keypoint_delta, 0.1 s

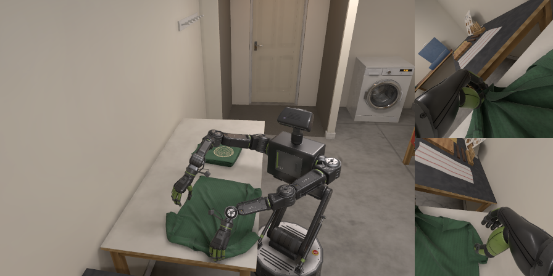R -181 996 1118, -6 100 -6, -72 -8 -69, 50, tips 15 14 125, 21 79 125, 4 79 125, -12 79 122, -28 81 109. L -29 1175 914, -10 98 -18, 50 21 84, 0, tips 12 -52 120, 25 -54 125, 3 -61 127, -13 -51 122, -28 -53 109. Base. Camera 1201, -3 49 87, 100 6 0

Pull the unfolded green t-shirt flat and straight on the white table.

R500500500503500503497499497t500500500i500500500r500500500l500500500 L507500502499501501499501501t507479488i494517492m502514493r500500500l500500500 B500500500
